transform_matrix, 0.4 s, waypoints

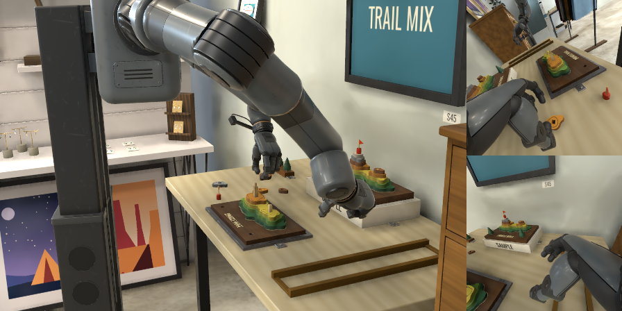R 461 -165 120, -16 65 -74, 97 24 0, 64, tips 17 6 124, 27 87 125, 6 87 125, -13 41 66. L 362 305 52, -15 -4 -99, -30 95 0, 23, tips 18 -19 108, 26 -74 109, 6 -44 75, -13 -40 67. Base. Camera 111 -1261 566, 10 96 -27, 99 -11 -3
right matrix: -0.178 0.971 -0.161 0.461 0.719 0.240 0.653 -0.165 0.672 0.001 -0.740 0.120; gripper: 0.064; thumb: 0.017 0.006 0.124; index: 0.027 0.087 0.125; middle: 0.006 0.087 0.125; ring: -0.013 0.041 0.066
left matrix: -0.941 -0.302 -0.151 0.362 -0.299 0.953 -0.043 0.305 0.157 0.004 -0.988 0.052; gripper: 0.023; thumb: 0.018 -0.019 0.108; index: 0.026 -0.074 0.109; middle: 0.006 -0.044 0.075; ring: -0.013 -0.040 0.067
base: 0.000 0.000 0.000

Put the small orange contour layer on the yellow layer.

right matrix: -0.180 0.970 -0.161 0.461 0.718 0.242 0.653 -0.165 0.673 0.002 -0.740 0.120; thumb: 0.017 0.007 0.124; index: 0.028 0.086 0.125; middle: 0.006 0.087 0.124
left matrix: -0.953 -0.260 -0.154 0.363 -0.258 0.966 -0.033 0.309 0.158 0.008 -0.987 0.004; gripper: 0.022; thumb: 0.018 -0.020 0.107; ring: -0.013 -0.040 0.066
